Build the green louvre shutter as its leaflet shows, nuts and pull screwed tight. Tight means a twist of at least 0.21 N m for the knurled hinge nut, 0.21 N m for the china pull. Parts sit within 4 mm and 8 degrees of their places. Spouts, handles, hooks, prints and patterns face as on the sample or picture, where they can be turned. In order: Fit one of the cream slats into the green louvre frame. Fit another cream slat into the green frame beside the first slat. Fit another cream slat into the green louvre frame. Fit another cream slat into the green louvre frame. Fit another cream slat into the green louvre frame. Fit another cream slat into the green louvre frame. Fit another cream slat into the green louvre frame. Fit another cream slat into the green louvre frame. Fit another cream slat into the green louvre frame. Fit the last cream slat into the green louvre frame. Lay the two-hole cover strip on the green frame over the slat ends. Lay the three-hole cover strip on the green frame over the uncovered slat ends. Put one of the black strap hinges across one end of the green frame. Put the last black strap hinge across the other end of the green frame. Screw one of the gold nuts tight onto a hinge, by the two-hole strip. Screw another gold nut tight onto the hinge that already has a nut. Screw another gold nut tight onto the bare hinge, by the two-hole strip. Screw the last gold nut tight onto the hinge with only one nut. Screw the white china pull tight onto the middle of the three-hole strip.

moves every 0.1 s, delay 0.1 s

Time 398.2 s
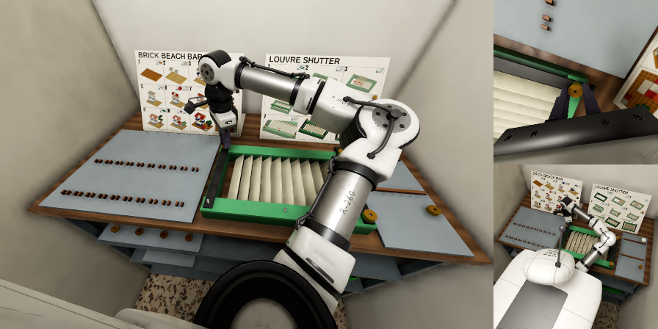C546 R482592361500600500475500597025e558545312

R500500499500545500500
R500500500500527500500
R500500500500511500500
R500500500
hold
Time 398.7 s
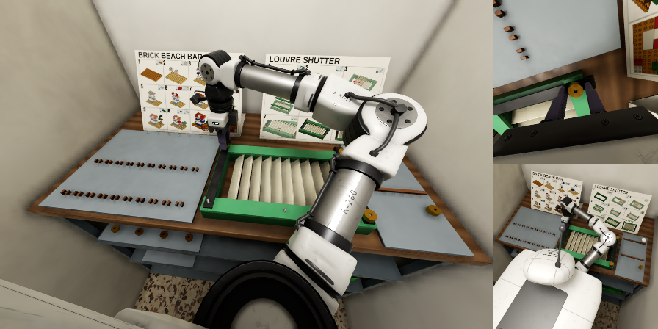C546 R482592361500600500518500598034e558542311

hold
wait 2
R500500500500483500500
R500500500500465500500
R500500500500450500500
R500500500500444500500e501518508
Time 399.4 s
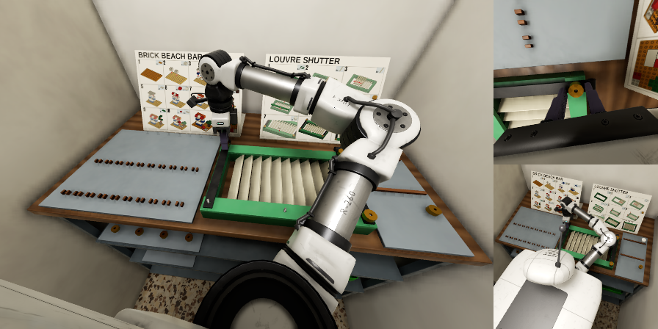C546 R482592360500600500477500597034e558547313

R500500500500440500500
R500500500500438500500e500517507
R500501500500438500500e500515506
R500500500500438500500e499503502
R500500500500438499500e499503502
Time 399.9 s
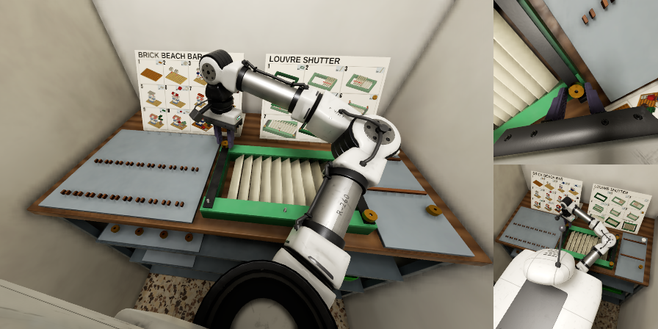C546 R482592360499600500404499527034e559554316

R500500500500438499500e499498500
R499501500500438500500e499499500
R500500500500439500500e500500500
R500500500500438500500e500498499
R500500500500438500500e500502501
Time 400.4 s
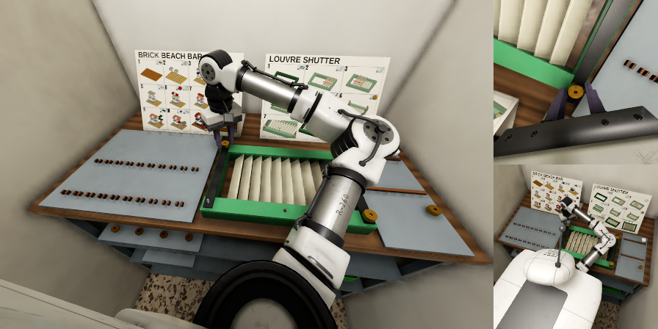C546 R482592361500600500423500436034e559554316

R500500500500438500500e499498500
R500500500500438500500e499500501
R501500500500438499500e499498500
R500500500500438500500e499498500
R500500500500439500500
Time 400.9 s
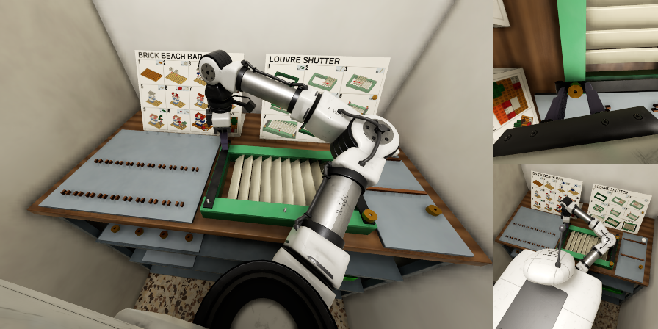C546 R482592360500600500520500402034e558554316

R500500500500439500500e500500500
R500500500500438500500e500500500
R500499500500439500481e500497499
R500500500500445500500e500503501
R500501500500455500500e500500500
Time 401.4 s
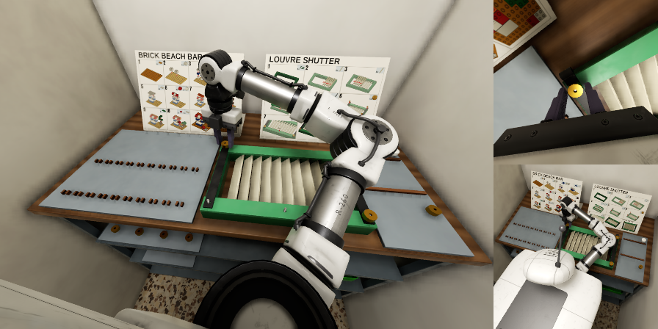C546 R482592361500600500595500470032e558554316

R501500500500473500500
R501500500500489500500
hold
hold
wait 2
R500500500500517500500e500492497
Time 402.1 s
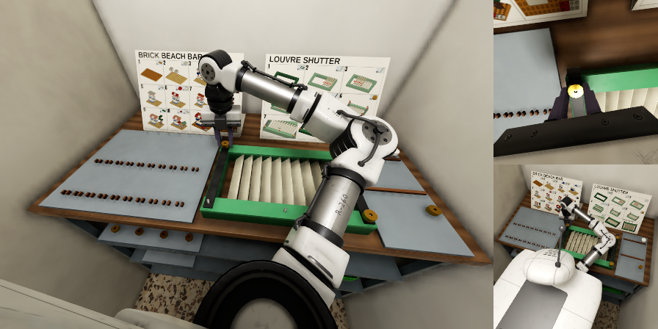C546 R482592361500600500600500503027e558555316

R500500500500535500500
R501500500500550500500e500483493
R501500500500557500500
R501500500500561500500e499479491
R501500500500563500500e499487494
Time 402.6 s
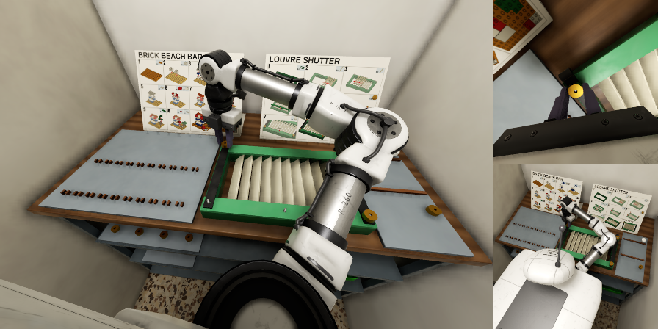C546 R482592361500600500584500445027e558549314

R501500500500563500500e499493497
R501500500500562500500
R501500500500562500500e500499500
R501500500500563499500
R501500499500563499500e500502501
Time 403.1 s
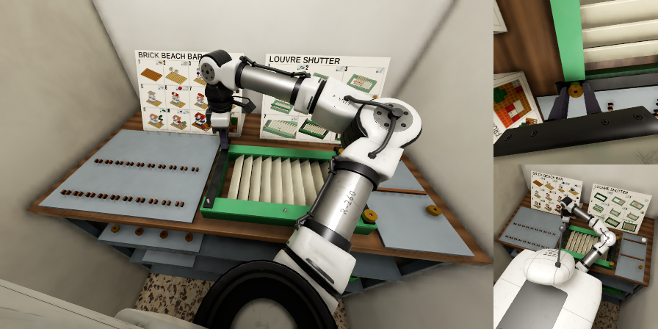C546 R482592361499600500480500402027e558545312

R501500499500562500500e500501500
R501500499500562500500e501504501
R501500499500562500500
R501500499499562500500e500502501
R501500499500562500500e501503501
